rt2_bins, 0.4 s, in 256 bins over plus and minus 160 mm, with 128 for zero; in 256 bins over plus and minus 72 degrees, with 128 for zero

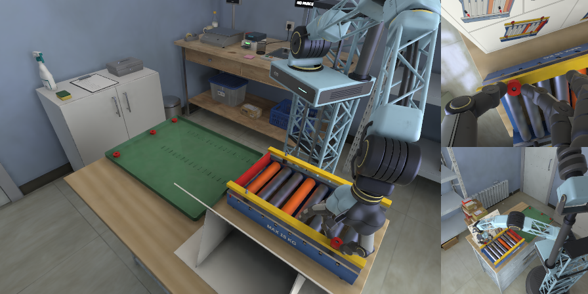R 441 694 135, 1 -6 -100, 12 -99 6, 22, tips 0 -24 176, 30 94 176, 0 21 178, -30 94 176. Base. Camera 860 931 715, -30 -74 -60, -93 38 0

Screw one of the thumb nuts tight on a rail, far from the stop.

0 128 128 128 129 128 72 243 128 126 129 128 128 128 128 130 129 128 128 128 128 128 128
